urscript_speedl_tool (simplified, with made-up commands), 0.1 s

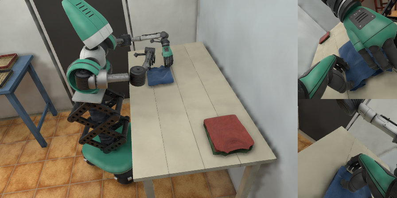R -93 903 1456, 0 100 3, -9 -3 100, 39, tips 15 20 124, 21 74 126, 4 74 125, -12 74 122, -28 76 109. L 38 904 1468, -1 100 -2, -10 2 100, 38, tips 15 -20 124, 21 -73 126, 4 -74 125, -12 -74 122, -27 -76 109. Base. Camera 1751, -7 65 76, 99 11 0

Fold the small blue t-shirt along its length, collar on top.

right: speedl(in_tool([0.005, 0.003, 0.026, 0.00, 0.00, 0.00]), a=5)
right: rq_move(153)
right: set_thumb([0.000, 0.000, 0.000])
right: set_index([0.000, 0.000, 0.000])
right: set_middle([0.000, 0.000, 0.000])
right: set_ring([0.000, 0.000, 0.000])
right: set_little([0.000, 0.000, 0.000])
left: speedl(in_tool([-0.002, 0.004, 0.020, 0.00, 0.00, 0.00]), a=5)
left: rq_move(152)
left: set_thumb([0.000, 0.000, 0.000])
left: set_index([0.000, 0.000, 0.000])
left: set_middle([0.000, 0.000, 0.000])
left: set_ring([0.000, 0.000, 0.000])
left: set_little([0.000, 0.000, 0.000])
set_base([0.000, 0.000, 0.00])
